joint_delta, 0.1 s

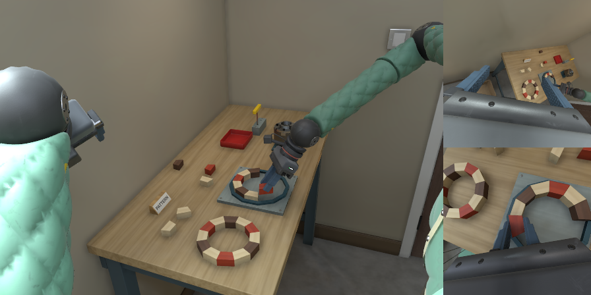R joints 73 74 -107 126 -135 35 32, 612 -318 889, 45 35 -82, 62 -79 0, 27. L joints 38 42 -11 127 -113 90 32, 711 255 1271, 57 -49 -66, -39 -87 31, 110. Torso joints 789. Base. Camera 227 547 1539, 47 -75 -47, -86 -51 -5

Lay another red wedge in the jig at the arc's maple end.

R497499500498497498502473 B500500500
